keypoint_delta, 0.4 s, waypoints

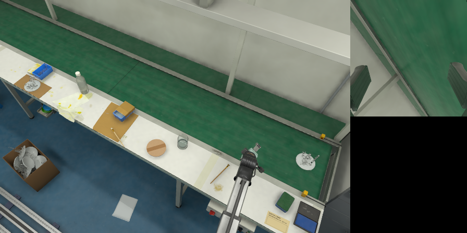R 450 1331 725, 33 66 68, -65 68 -35, 96. Base. Camera 1454, 1 81 59, 100 -1 0

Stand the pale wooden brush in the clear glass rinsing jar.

R396503509504539477437462546 B500500500
